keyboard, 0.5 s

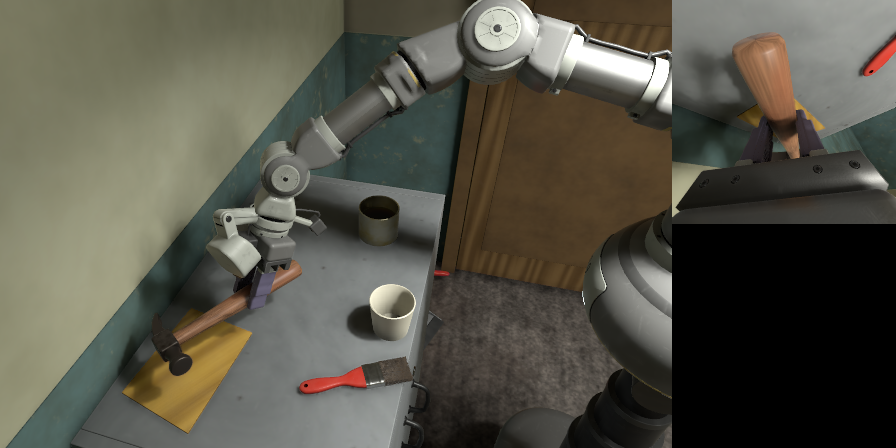R -158 612 561, -32 91 -26, 63 0 -78, 34. Camera 1605, -2 64 77, 100 3 0

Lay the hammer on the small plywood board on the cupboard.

> a19 f59 s11 q3 x10
